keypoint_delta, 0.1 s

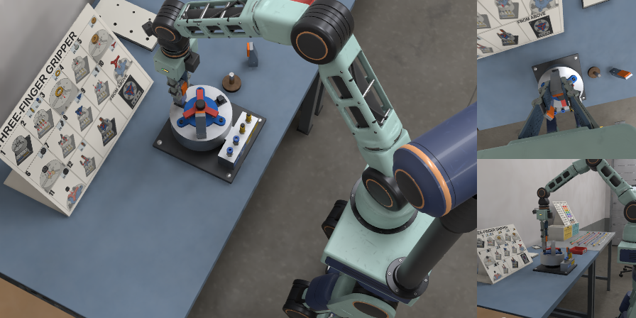R -122 1660 893, 0 100 0, 46 0 89, 23. Base. Camera 1849, 1 92 39, 100 -1 0

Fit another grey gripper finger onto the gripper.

R500505500511500521489500479 B500500500
